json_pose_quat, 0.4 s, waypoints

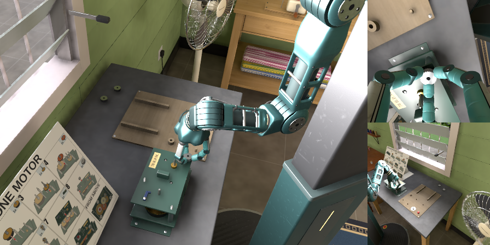R 151 271 94, 0 1 -100, -100 3 0, 19, tips 0 -18 151, 15 9 151, -15 9 151. Base. Camera -434 617 892, 63 -34 -70, -40 -91 9
{"arm": {"position": [0.151, 0.271, 0.094], "rotation": [0.003, -0.695, 0.719, 0.002], "gripper": 0.019, "thumb": [0.000, -0.018, 0.151], "index": [0.015, 0.009, 0.151], "middle": [-0.015, 0.009, 0.151]}, "base": [0.000, 0.000, 0.000]}

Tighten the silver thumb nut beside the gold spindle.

{"arm": {"position": [0.152, 0.272, 0.096], "rotation": [0.000, -0.818, 0.575, 0.001], "gripper": 0.024, "thumb": [0.000, -0.021, 0.152], "index": [0.018, 0.011, 0.152], "middle": [-0.018, 0.010, 0.152]}}
